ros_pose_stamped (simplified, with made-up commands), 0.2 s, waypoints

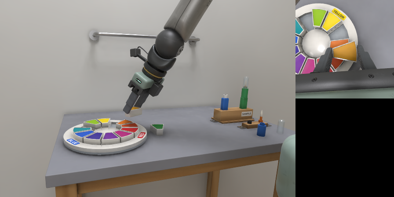R 536 307 861, 39 35 -85, 68 -74 0, 50. Camera -70 452 1009, 94 -30 -19, -30 -95 2
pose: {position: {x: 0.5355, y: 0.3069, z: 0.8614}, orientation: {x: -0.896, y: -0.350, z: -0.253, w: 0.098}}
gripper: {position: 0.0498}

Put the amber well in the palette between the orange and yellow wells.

pose: {position: {x: 0.5570, y: 0.3416, z: 0.8503}, orientation: {x: -0.854, y: -0.443, z: -0.243, w: 0.127}}
gripper: {position: 0.0398}
